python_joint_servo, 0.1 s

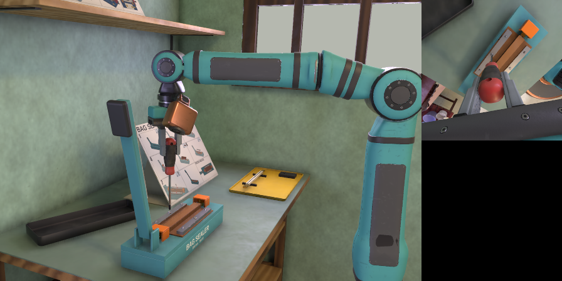R joints -28 -5 95 0 89 -128, 546 257 1052, 0 0 -100, -41 -91 0, 31. Camera -184 1004 1305, 61 -77 -21, -78 -63 3
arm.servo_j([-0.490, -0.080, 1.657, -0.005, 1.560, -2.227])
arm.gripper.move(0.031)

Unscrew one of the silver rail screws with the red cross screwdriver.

arm.servo_j([-0.487, -0.083, 1.660, -0.002, 1.556, -1.646])
arm.gripper.move(0.022)
